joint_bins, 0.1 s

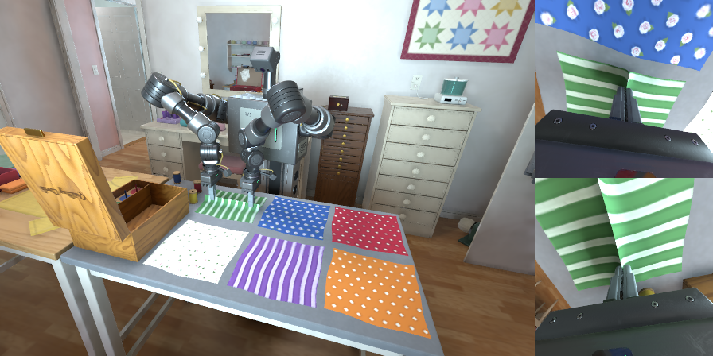R joints 113 6 -125 130 -52 -1 106, 372 -101 25, 0 0 -100, 99 17 0, 2. L joints 114 -1 -123 132 -49 -2 134, 342 72 24, 0 0 -100, 99 17 0, 2. Torso joints 659. Base. Camera 1183 530 590, -82 -38 -42, -44 90 3

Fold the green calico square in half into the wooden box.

133 130 131 129 127 134 128 0 133 130 131 129 128 134 128 0 128 128 128 128
